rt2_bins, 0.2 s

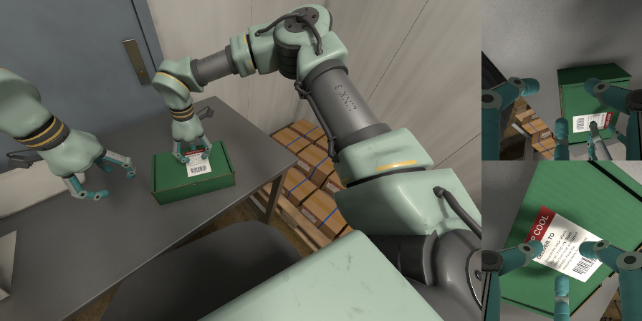R 527 -61 110, 0 0 -100, -99 12 0, 47, tips 0 -33 147, 26 16 147, -26 15 146. L 453 144 184, 10 -14 -99, 94 33 5, 59, tips 0 38 146, 32 -19 147, -33 -19 147. Base. Camera 98 -32 527, 60 -28 -75, -42 -91 0

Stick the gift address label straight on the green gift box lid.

0 124 128 120 128 128 128 174 128 128 128 128 128 128 128 128 128 128 128 128 128 128 128 149 128 128 128 128 128 128 128 128 128 128 128 128
